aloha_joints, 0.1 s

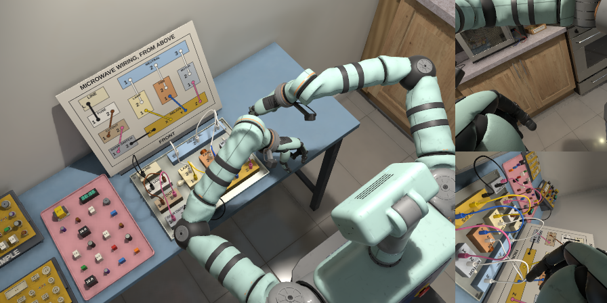R joints 104 59 -74 105 97 -63 10, 556 -58 250, 49 -15 -86, 28 96 -1, 23, tips 13 15 105, 13 64 106, 5 37 62. L joints 80 32 -37 103 141 -105 37, 359 -28 244, -39 0 -92, 0 100 0, 22, tips 13 -16 104, 13 -63 105, 5 -37 62. Torso joints 233. Base. Camera 8 369 1289, 42 -23 -88, -58 -81 -6
[1.400, 0.565, -0.651, 1.794, 2.464, -1.832, 0.647, 0.27, 0.013, -0.016, 0.104, 0.013, -0.063, 0.105, 0.005, -0.037, 0.062, 1.808, 1.022, -1.285, 1.830, 1.685, -1.093, 0.179, 0.28, 0.013, 0.015, 0.105, 0.013, 0.064, 0.106, 0.005, 0.037, 0.062, 0.233, 0.000, 0.000, 0.000]

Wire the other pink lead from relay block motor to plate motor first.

[1.405, 0.563, -0.658, 1.781, 2.493, -1.827, 0.661, 0.27, 0.013, -0.015, 0.104, 0.013, -0.063, 0.105, 0.005, -0.037, 0.062, 1.813, 1.025, -1.283, 1.840, 1.682, -1.104, 0.139, 0.29, 0.013, 0.015, 0.105, 0.013, 0.063, 0.106, 0.005, 0.037, 0.062, 0.233, 0.000, 0.000, 0.000]
